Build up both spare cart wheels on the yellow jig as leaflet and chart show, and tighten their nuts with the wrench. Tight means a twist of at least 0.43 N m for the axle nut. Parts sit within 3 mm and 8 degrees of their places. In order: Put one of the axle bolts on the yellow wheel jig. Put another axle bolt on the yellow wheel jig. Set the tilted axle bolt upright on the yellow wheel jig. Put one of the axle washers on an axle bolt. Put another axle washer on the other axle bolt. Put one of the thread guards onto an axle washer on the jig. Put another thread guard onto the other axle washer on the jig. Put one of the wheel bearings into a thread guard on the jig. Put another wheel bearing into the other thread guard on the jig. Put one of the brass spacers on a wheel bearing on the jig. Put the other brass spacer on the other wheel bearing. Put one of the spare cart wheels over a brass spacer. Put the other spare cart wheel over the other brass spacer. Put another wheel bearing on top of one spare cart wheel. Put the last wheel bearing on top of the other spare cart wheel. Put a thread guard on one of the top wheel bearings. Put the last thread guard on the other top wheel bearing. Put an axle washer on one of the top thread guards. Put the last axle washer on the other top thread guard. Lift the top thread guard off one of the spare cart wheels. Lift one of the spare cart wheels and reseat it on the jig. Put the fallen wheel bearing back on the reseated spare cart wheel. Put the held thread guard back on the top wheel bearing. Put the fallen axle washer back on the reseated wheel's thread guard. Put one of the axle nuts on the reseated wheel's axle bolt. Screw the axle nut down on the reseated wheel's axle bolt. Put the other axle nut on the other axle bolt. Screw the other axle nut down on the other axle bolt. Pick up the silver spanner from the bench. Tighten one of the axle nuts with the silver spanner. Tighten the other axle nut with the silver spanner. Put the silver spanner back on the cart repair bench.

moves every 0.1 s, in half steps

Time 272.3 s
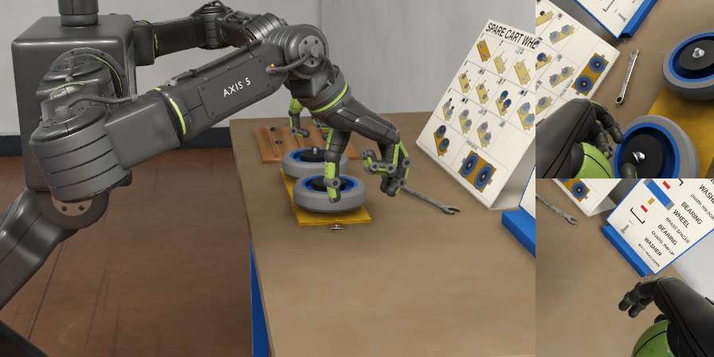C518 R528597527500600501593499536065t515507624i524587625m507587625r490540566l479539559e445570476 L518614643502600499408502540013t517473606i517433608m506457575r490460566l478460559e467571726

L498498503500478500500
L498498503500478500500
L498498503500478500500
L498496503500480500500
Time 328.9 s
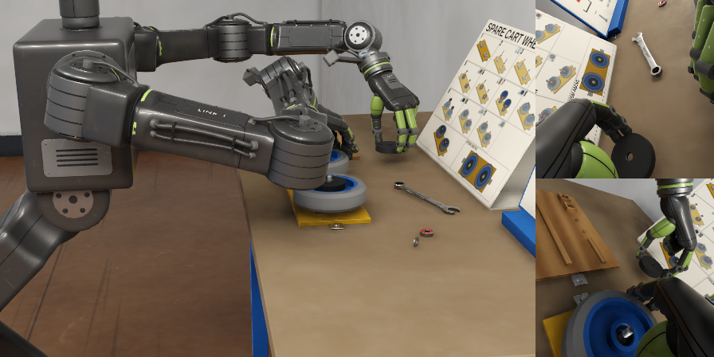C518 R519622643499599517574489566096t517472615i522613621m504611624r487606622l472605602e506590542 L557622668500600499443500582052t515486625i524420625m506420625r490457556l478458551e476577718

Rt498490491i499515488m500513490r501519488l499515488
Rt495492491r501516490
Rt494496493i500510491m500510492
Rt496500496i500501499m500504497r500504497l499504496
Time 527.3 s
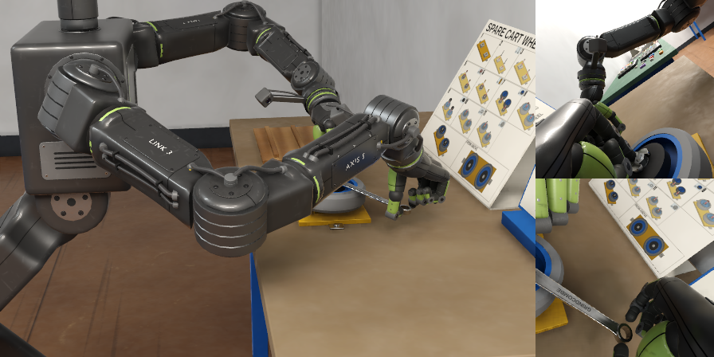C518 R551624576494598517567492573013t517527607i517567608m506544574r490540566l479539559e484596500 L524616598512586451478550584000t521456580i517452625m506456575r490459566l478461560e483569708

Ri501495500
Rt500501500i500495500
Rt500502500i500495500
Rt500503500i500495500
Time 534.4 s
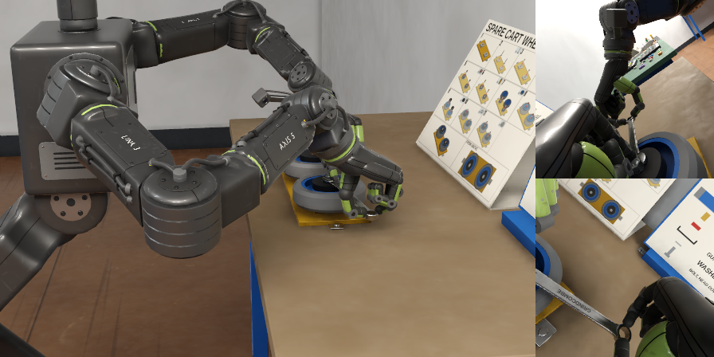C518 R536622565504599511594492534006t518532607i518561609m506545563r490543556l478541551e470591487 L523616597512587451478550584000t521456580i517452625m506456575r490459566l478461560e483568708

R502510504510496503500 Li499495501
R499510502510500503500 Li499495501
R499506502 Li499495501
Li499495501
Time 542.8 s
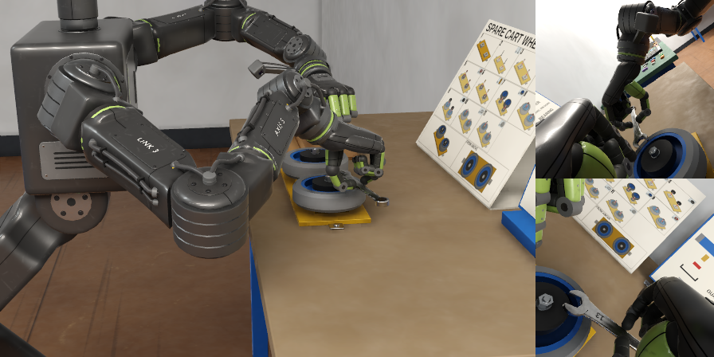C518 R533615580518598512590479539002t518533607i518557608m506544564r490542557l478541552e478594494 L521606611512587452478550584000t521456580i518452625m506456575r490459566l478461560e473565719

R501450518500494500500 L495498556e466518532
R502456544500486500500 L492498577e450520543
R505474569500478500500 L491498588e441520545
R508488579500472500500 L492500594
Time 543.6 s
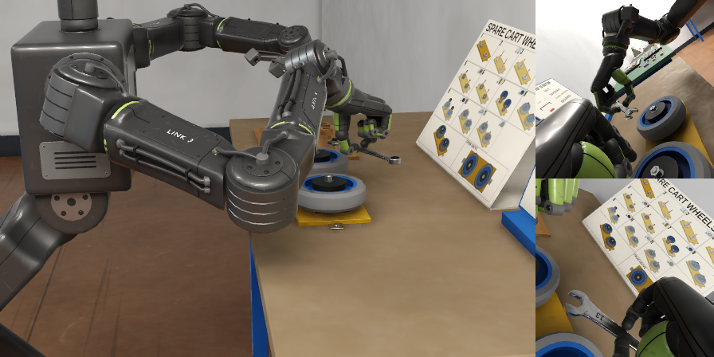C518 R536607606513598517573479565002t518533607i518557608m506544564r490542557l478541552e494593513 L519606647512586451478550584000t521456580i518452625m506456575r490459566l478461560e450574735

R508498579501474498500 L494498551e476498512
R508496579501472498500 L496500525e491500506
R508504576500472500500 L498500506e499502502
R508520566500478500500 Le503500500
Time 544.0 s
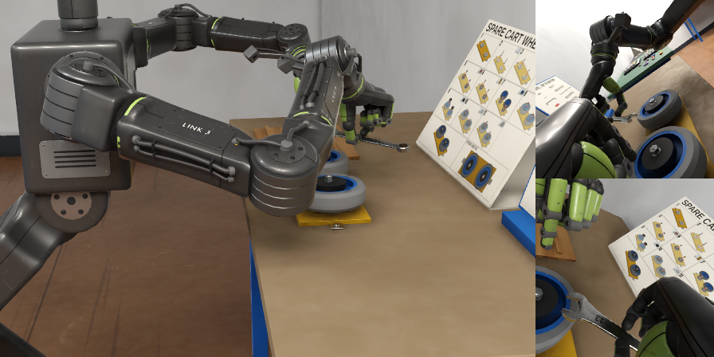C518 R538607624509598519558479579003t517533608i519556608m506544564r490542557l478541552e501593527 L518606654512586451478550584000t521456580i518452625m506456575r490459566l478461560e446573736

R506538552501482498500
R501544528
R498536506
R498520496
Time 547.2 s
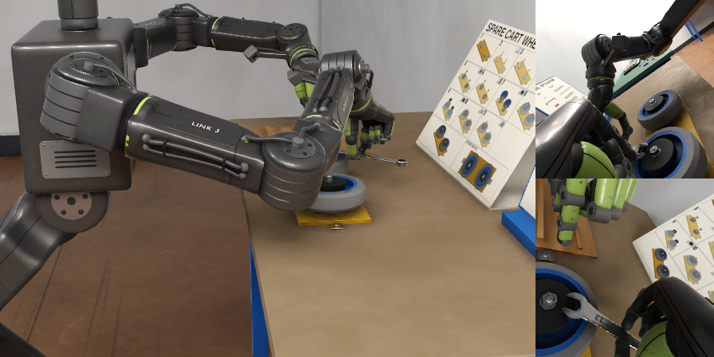C518 R538617633502599512554489584002t517533607i519556609m506544564r490542557l478541552e503595536 L518606654512587451478550584000t521456580i518452625m506456575r490459566l478461560e446573736

hold
hold
R494500498
R490502497502502501500
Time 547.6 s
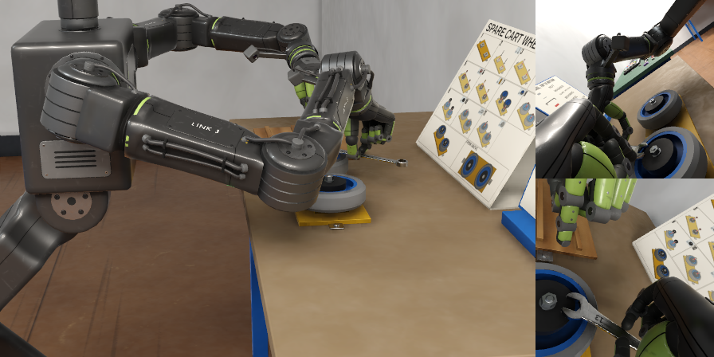C518 R538618633501599513554489584002t517533607i519556609m506544564r490542557l478541552e503595536 L518606654512587451478550584000t521456580i518452625m506456575r490459566l478461560e446573736

R488500499
R490498500
R490498500
R491498498
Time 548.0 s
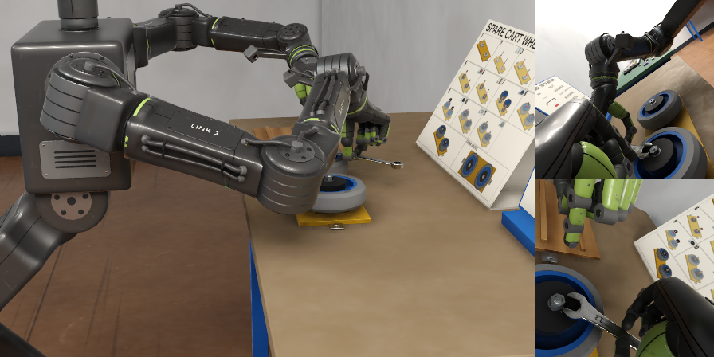C518 R536618633501599513554489583002t517533607i519556609m506544564r490542557l478541552e503596536 L518606654512587451478550584000t521456580i518452625m506456575r490459566l478461560e446573736

R494496498e501496498
Re502492497
R497496500
R499498502
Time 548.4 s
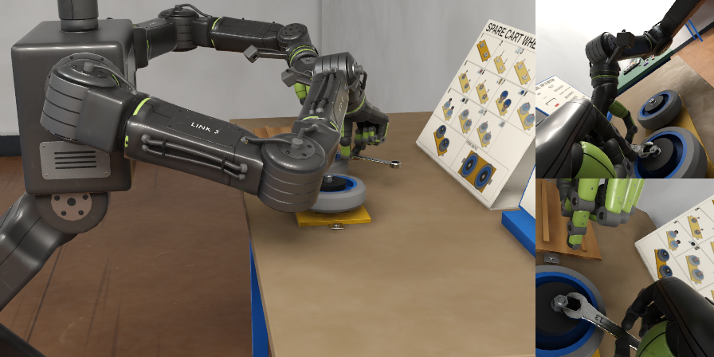C518 R535618633501599513554488583002t517533607i519556609m506544564r490542557l478541552e503595535 L518606654512587451478550584000t521456580i518452625m506456575r490459566l478461560e446574736

R499498502
R497498500
R494498498
R491498498
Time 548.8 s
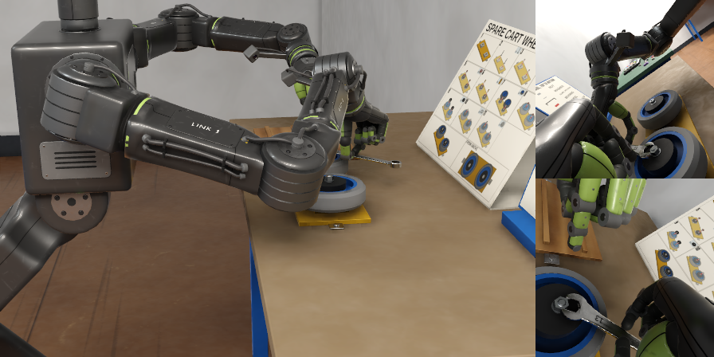C518 R535618634501599513554489583002t517533607i519556609m506544564r490542557l478541552e503595536 L518606654512587451478550584000t521456580i518452625m506456575r490459566l478461560e446574736

R491498498
R490498500
R489496502
R489496502
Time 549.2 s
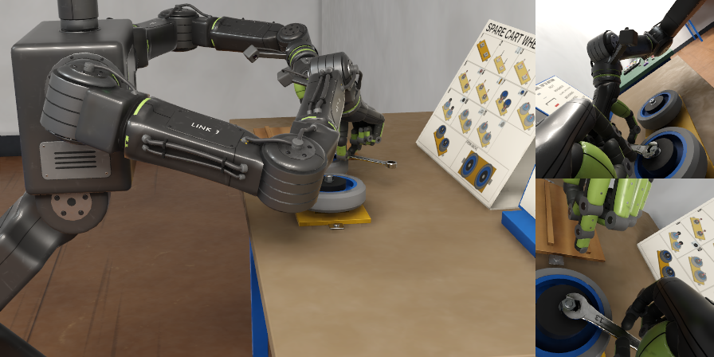C518 R533618634501599513555489583002t517533607i519556609m506544564r490542557l478541552e503595536 L518606654512587451478550584000t521456580i518452625m506456575r490459566l478461560e446574736

hold
R496498499
hold
hold
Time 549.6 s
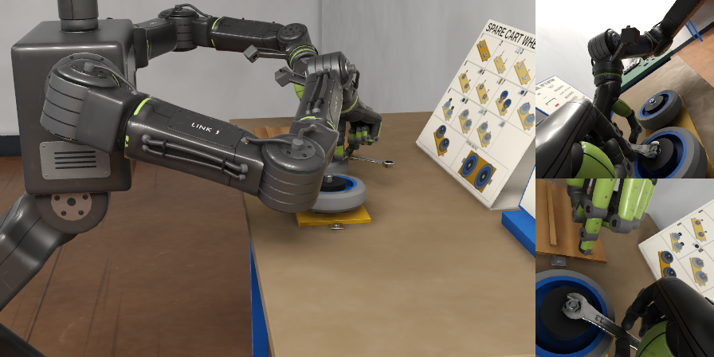C518 R533618634501599513555489583002t517533607i519556609m506544564r490542557l478541552e503595536 L518606654512587451478550584000t521456580i518452625m506456575r490459566l478461560e446574736

R498498499502500501500
R498500499503500502500
R500500497503500502500
R498500496503500502500
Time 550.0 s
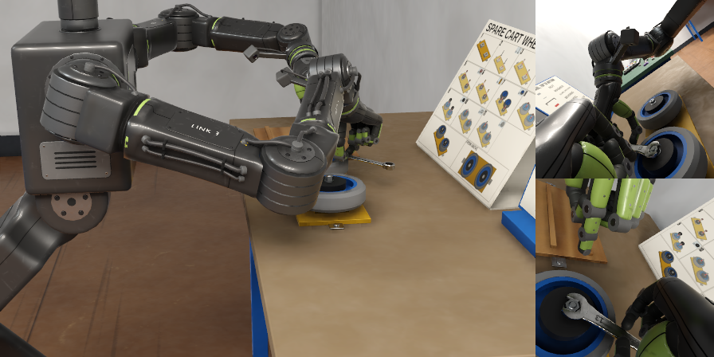C518 R533619634499599515555488583002t517533607i519557609m506544564r490542557l478541552e503596536 L518606654512587451478550584000t521456580i518452625m506456575r490459566l478461560e446574736

R497500498503500502500
R498500499502500504500
R498500499502500504500
R498500499503500502500
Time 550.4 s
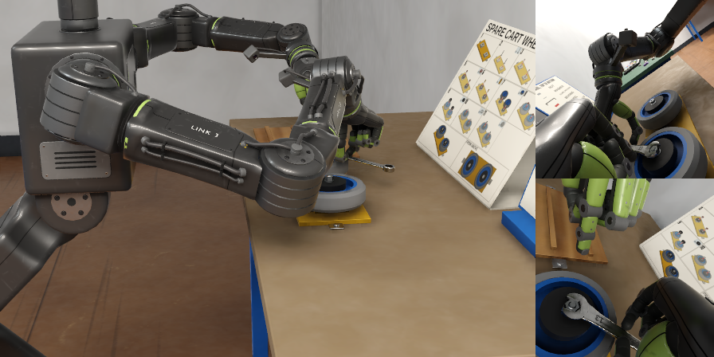C518 R533619635496599516555488583002t517533607i519557609m506544564r490542557l478541552e502597535 L518606654512587451478550584000t521456580i518452625m506456575r490459566l478461560e446574736

R498502499503500502500
R497502498503500502500 L499498494
R497500498503500502500 L504508475
R498500499502500504500 L508518456
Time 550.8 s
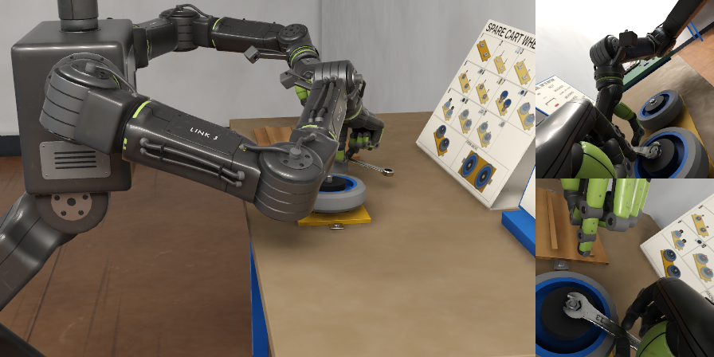C518 R532620635495598519555487583002t517533607i519557609m506544564r490542557l478541552e502598535 L519607652512587451478550584000t521456580i518452625m506456575r490459566l478461560e447574736

R500500497502500504500 L511524446
R498500499503500502500 L511524446
R497500498503500502500 L506524462
R497500498503500502500 L502522481
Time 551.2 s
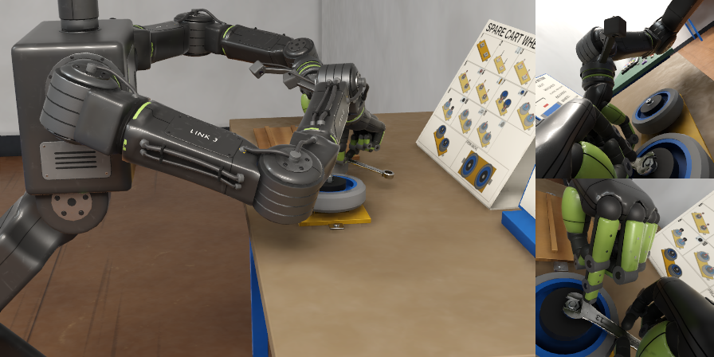C518 R532620635492598521555487582002t517533607i519557609m506544564r490542557l478541552e501599534 L521612641511587451478550584000t521456580i518452625m506456575r490459566l478461560e455576733

L499516494
L498510499
L497506500
L498506499i499500500
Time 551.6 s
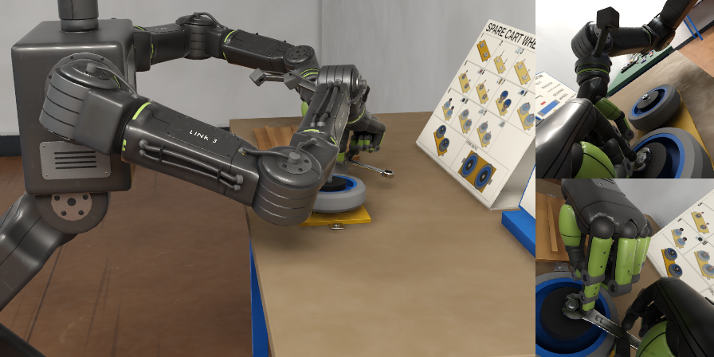C518 R532621635491597521556487582002t517533607i519557609m506544564r490542557l478541552e501599534 L521615641512586451478550584000t521456580i518452625m506456575r490459566l478461560e455578732

hold
L498502499
hold
hold
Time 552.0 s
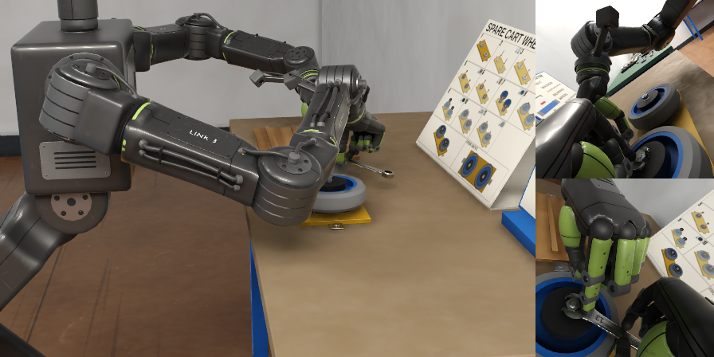C518 R532621635491597521556487582002t517533607i519557609m506544564r490542557l478541552e501599534 L521616641512586451478550584000t521456580i517452625m506456575r490459566l478461560e455578732

Rt501502498i501496497
Rt500501499i500499499 L496504499
Rt500499500i500501500
R498498499t500496501i500503500
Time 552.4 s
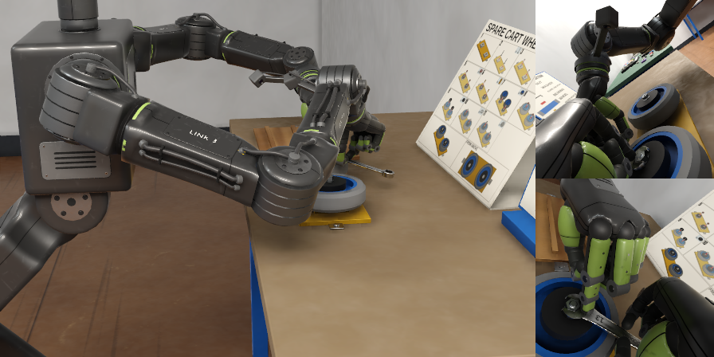C518 R532621635491597521555487582003t517533607i518557609m506544564r490542557l478541552e501599534 L521616641512586451478550584000t521456580i517451625m506456575r490459566l478461560e455578732

R506496495494502501500t500494501i499505500 Li500502499
R517496488490502500500t499490499i498513499m500499504r500499504l500499502
R531496476491502498500t500494499m500499507l501498503 Li500503499
R543498467494502498500i499507499m500499507l501499505 Li500501500
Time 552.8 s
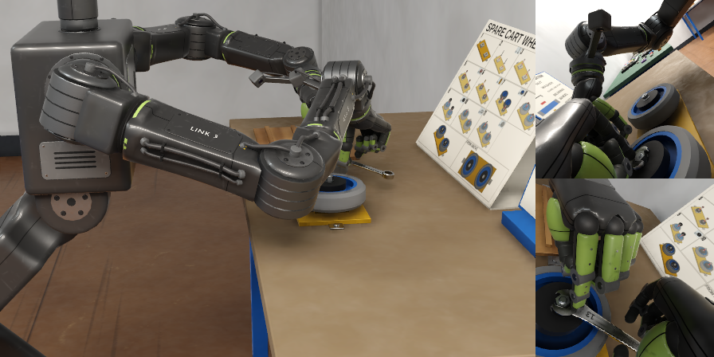C518 R536620632492598516556491582017t516524606i517569608m506543568r490541560l478540554e502597535 L521616641512586451478550584000t521456580i517450625m506456575r490459566l478461560e455578732

R547500461m500500505r500500502
R549500459m500500503r500500502l500500503 Li501505499
R546500462r500500502
R538500469i500499500m500500501r500500502l500500502 Li501505498
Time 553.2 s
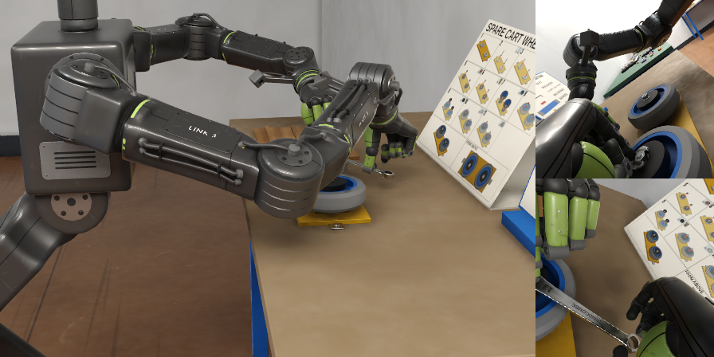C518 R547621624492598515557492582018t517524606i517571608m506543573r490541563l478539558e502596532 L521616641512586451478550584000t521456580i517451625m506456575r490459566l478461560e455578732

R520500483r500500502
R505498494r500500502 Li500505498
Li501507498
Rr500499501
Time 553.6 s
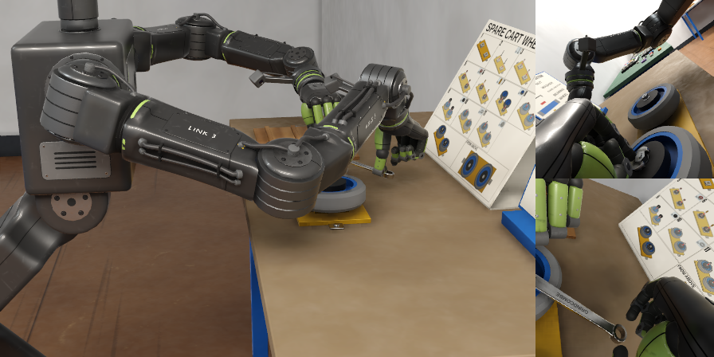C518 R550621622492598515557492582018t517524606i517570608m506543574r490541565l478539560e502596532 L521616641512586451478550584000t521456580i517451625m506456575r490459566l478461560e455578732

Li501506498
Li501505498
hold
R499500502
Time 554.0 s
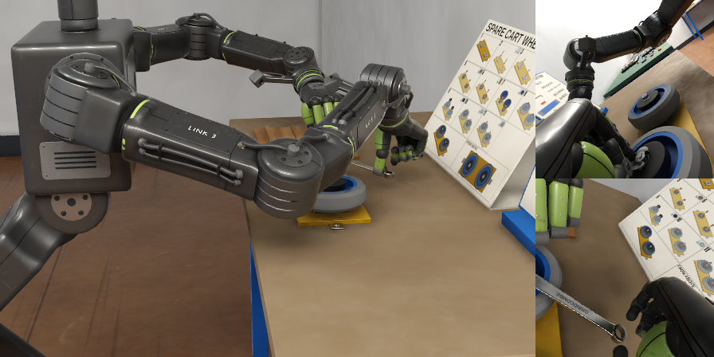C518 R550621622492598515557492582018t517524606i517570608m506543574r490540566l478539560e502596532 L521616641512586451478550584000t521456580i517452625m506456575r490459566l478461560e455578732

hold
Li500504499
hold
Li501505498
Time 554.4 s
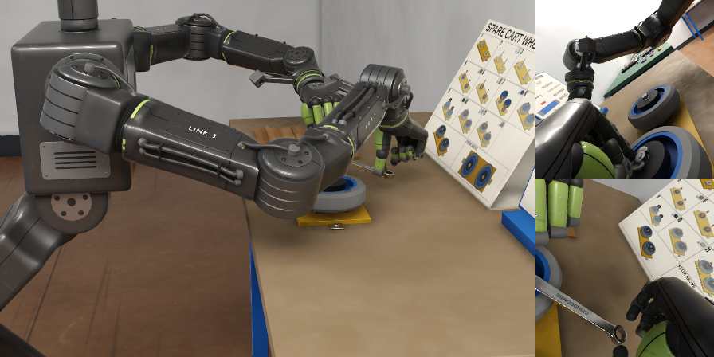C518 R550621622492598515557492582018t517524606i517570608m506543574r490540566l478539560e502596532 L521616641512586451478550584000t521456580i517451625m506456575r490459566l478461560e455578732

Li501506498
hold
R499504502500498500500 Li501507497
R502510504502496501500 Li501506498
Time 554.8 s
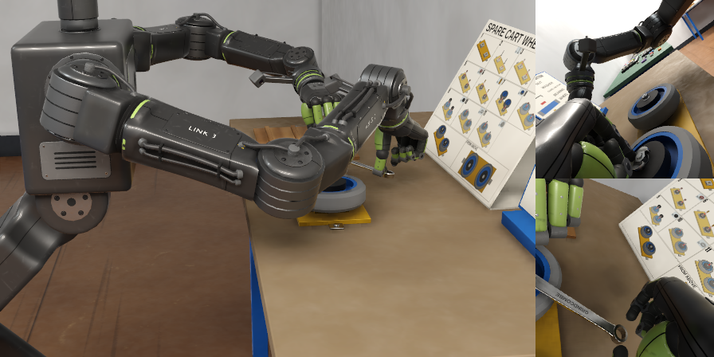C518 R550621623492598515556492582018t517524606i517570608m506543574r490540566l478539560e502596533 L521616641512586451478550584000t521456580i517452625m506456575r490459566l478461560e455578732

R502514504502496501500
R500512500 Li501507497
R497508500 L497502500i501506498
hold
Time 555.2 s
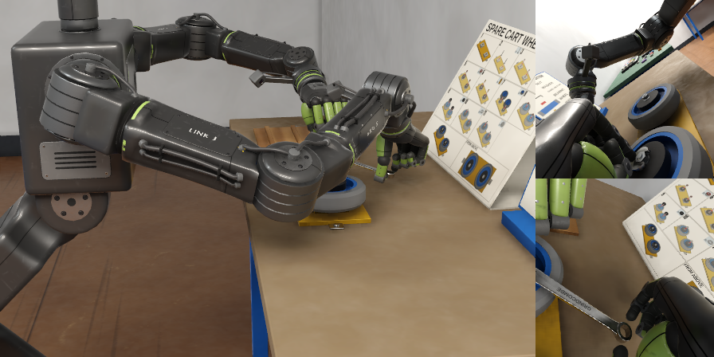C518 R550624623491598516555492583018t517524606i517570608m506543574r490540566l478539560e502598533 L521616641512586451478550584000t521456580i517452625m506456575r490459566l478461560e455578732

R498498499
hold
hold
hold
Rt501505500i501495500
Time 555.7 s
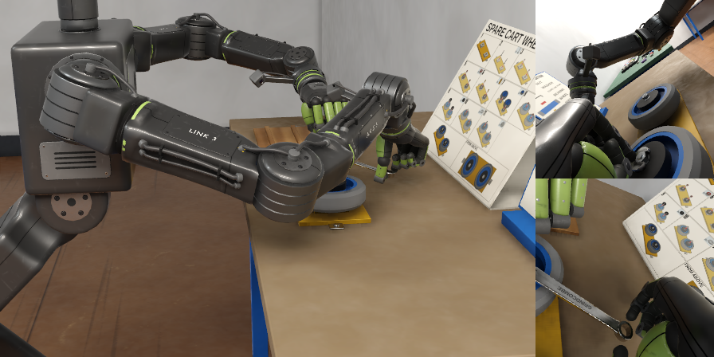C518 R550624623491598516555492583017t517524606i517569608m506543574r490540566l478539560e502598533 L521616641512586451478550584000t521456580i517453624m506456575r490459566l478461560e455578732

hold
Ri501495500
Rt500502500i500495500
Ri500495500
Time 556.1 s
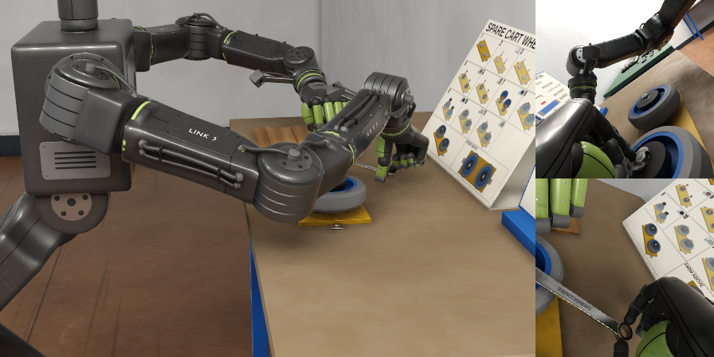C518 R550624623491598516555491583009t518529607i518563608m506543574r490540566l478539560e502598533 L521616641512586451478550584000t521456580i517452624m506456575r490459566l478461560e455578732

Rt500502500i500495500 Li501505498
Rt500503500i501495500
Rt500500499i500499499
Rt500504497i501496497m500500499r500500499l501500499 Li500503499
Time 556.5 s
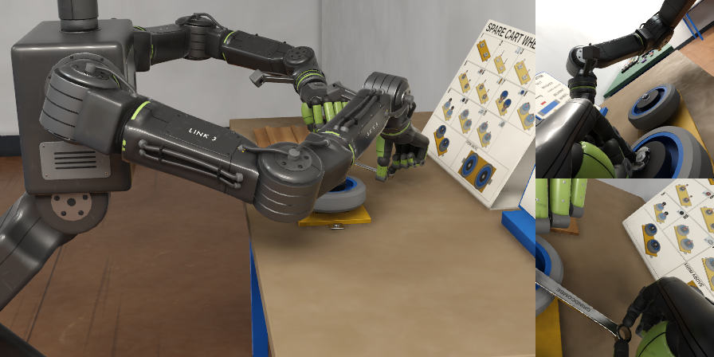C518 R550624623491598516555492583007t517529607i518560608m506543574r490540566l478539560e502598533 L521616641512586451478550584000t521456580i518454624m506456575r490459566l478461560e455578732

Rt501508496i502493495m500500497r500500497l501500497
Rt501509496i502491495
R497490498496500495500t501509496i502490495m500500497r500500497l501500497
R497480498493502490500m500500497r500500497 L496500499
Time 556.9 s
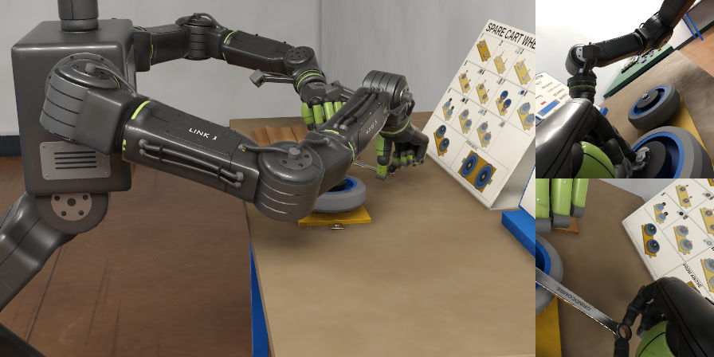C518 R551623623494599514555492583006t518531607i519561608m506543570r490540562l479539556e502597533 L521616641512586451478550584000t521456580i517453624m506456575r490459566l478461560e455578732

R495474496492502487500m500500497l500500498 Li500503499
R495476496491502486500m500500497r500500497l500500498 L498498499
R495476496491502486500
R495476496490502487500m500500497r500501497l500501498 Li500502499
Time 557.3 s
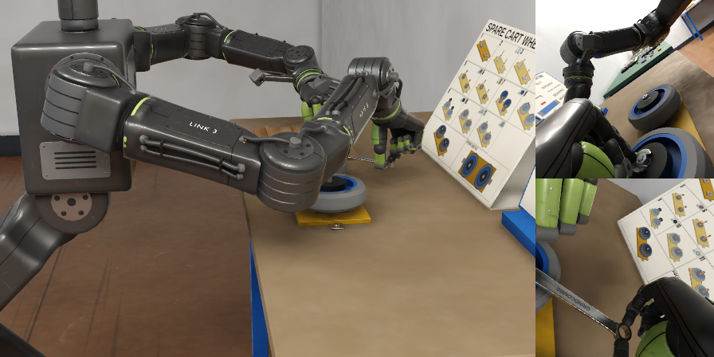C518 R550619622504600507556492583006t518531607i519560608m506543567r490540559l479540554e503594532 L521615641512586451478550584000t521456580i517454624m506456575r490459566l478461560e455578732

R495478496491502488500
R497478498494502488500 Li500501500
R497486498496502492500m500501498r500501499l500501498
hold
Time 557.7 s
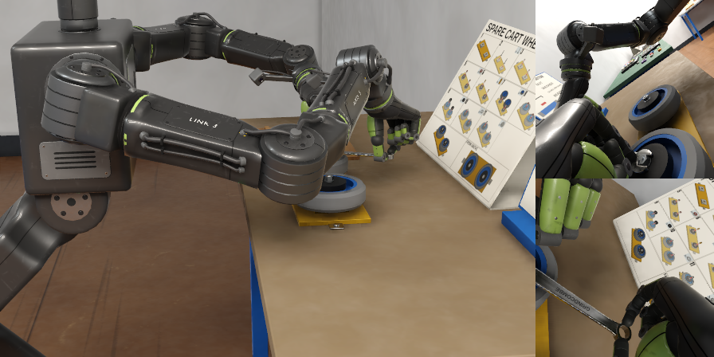C518 R550616621511599503557492582006t518531607i520560608m506544564r490541557l478541552e503591532 L521615641512586451478550584000t521456580i517453624m506456575r490459566l478461560e455578732

Li500501500
Ri500490496m500501499r500501499
Li500501500
R495496494500502500500e501490496 L497502498i499500500
R491498488500508500500
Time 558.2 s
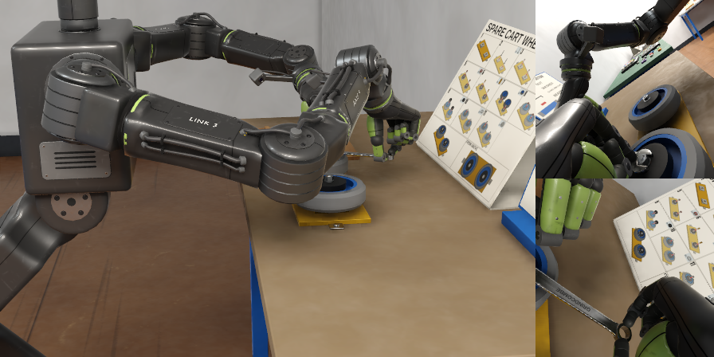C518 R550616621511599502557492582007t518531607i518560608m506545563r490542556l478541551e503590532 L521615641512586451478550584000t521456580i517453624m506456575r490459566l478461560e455578732

R490498487500510500500 L495502496
R491498486500510500500 L496502495i500501500
R490496487500512500500 L496502495
R490498487500512500500
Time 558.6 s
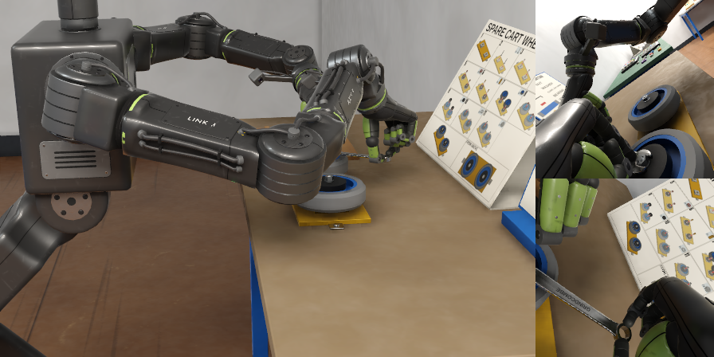C518 R548616619511599502563491577007t518531607i518560608m506545563r490542556l478541551e502590529 L521615641512586451478550584000t521456580i517452625m506456575r490459566l478461560e455577732

R488498486500510500500 L495502496
R488498486500510500500 L494502495
R488498489500512500500
R488496489500512500500 L494502495
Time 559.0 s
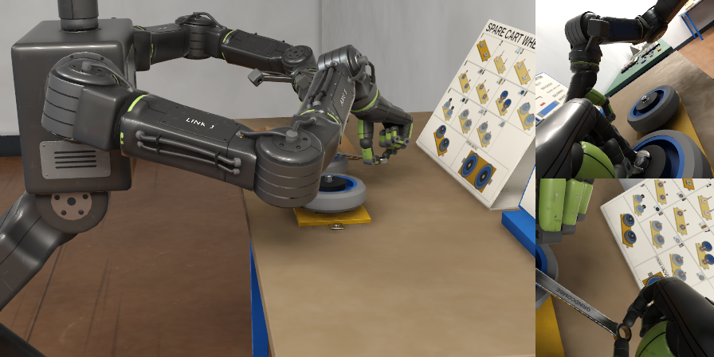C518 R546616616511599501570491571007t518531607i518560608m506545563r490542556l478541551e502591527 L520615640512586451478550584000t521456580i517452625m506456575r490459566l478461560e455577732

R487496488499510502500
R487496488500510500500 L494502495
R488498489500510500500
R487498488500510500500
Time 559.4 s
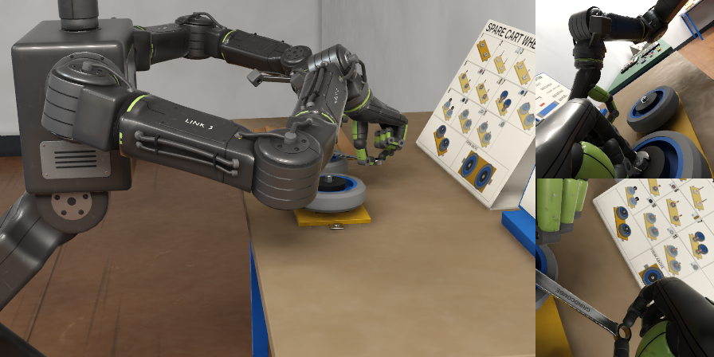C518 R544616614511599500575492566006t518531607i518560609m506545563r490542556l478541551e501591526 L520615640512586451478550584000t521456580i517452625m506456575r490459566l478461560e455577733

R486498489500512500500
R486498489500512500500
R486498489499510502500
R486498489499510502500
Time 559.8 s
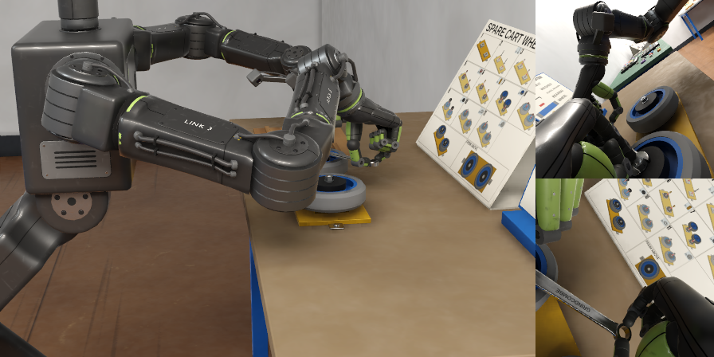C518 R541616612511599499580492559006t518532607i518561609m506545563r490542556l478541551e501591525 L520615640512586451478550584000t521456580i517452625m506456575r490459566l478461560e455577733

R486498489500510500500
R486498489500510500500
R484498491500512500500 Li500502499
R484498491500512500500
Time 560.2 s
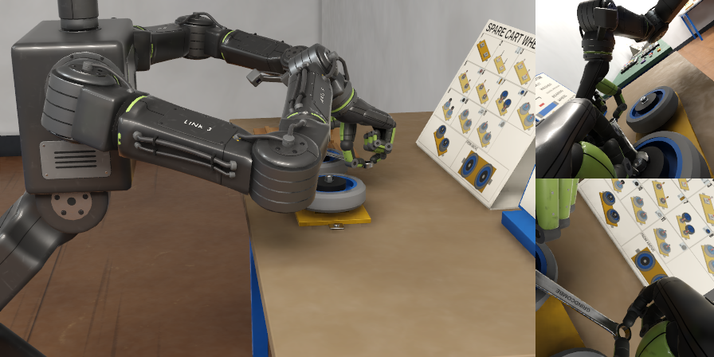C518 R539616610511599498585492552006t518532607i518561609m506545563r490542556l478541551e501591525 L520615640512586451479550584000t521456580i517451625m506456575r490459566l478461560e455577733

R484498491500510500500 Li500503499
R484498491500508500500 Li499500500
R488498493500506500500 Li500501499
Li500503499
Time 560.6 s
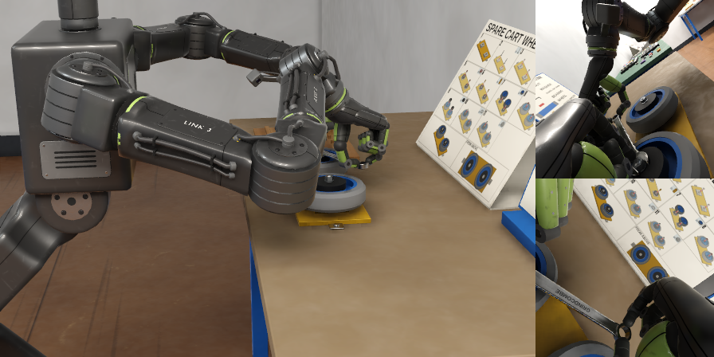C518 R537616609511599498588491547006t518532607i518561609m506545563r490542556l478541551e500592525 L520615640512586451479550584000t521456580i517451625m506456575r490459566l478461560e455577733

hold
R497500498 Li501505498
Li500503498
R491498496499504502500i503489493r499501499
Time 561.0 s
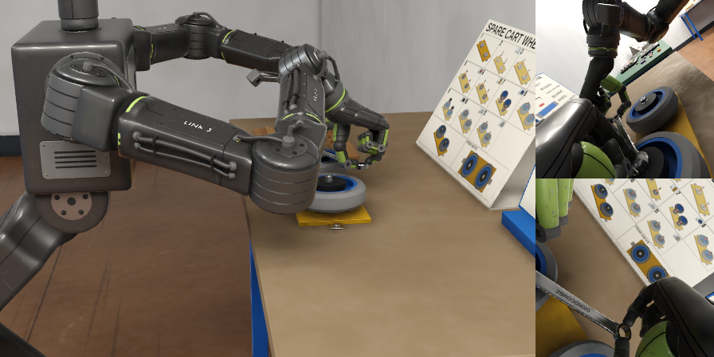C518 R537616609511599498588492546006t518532607i518561609m506545563r490542556l478541551e500592525 L520615640512586451479550584000t521456580i517452624m506456575r490459566l478461560e455577732

R486498492499508502500 L497502498i500500499
R483498492500510500500 Li501505498
R483500492500508500500 Li501506498
R486498495500504500500 Li501508498
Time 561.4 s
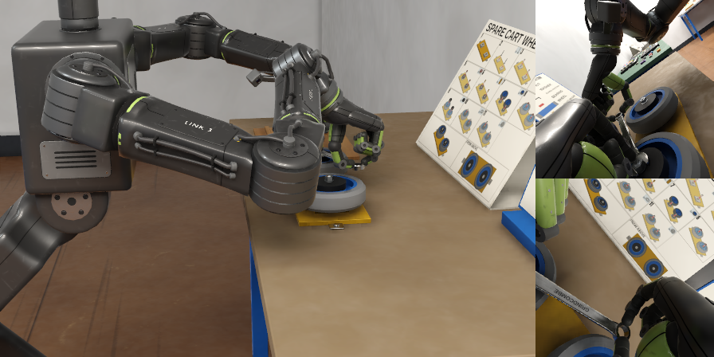C518 R535616607510599497591492540006t518532606i520561609m506545563r490543556l478541551e501592525 L520615640512586451479550584000t521456580i517452624m506456575r490459566l478461560e455577732

R491498498 Li501508497
hold
Li501508496
R496498499500500500500 L497502500i501507497
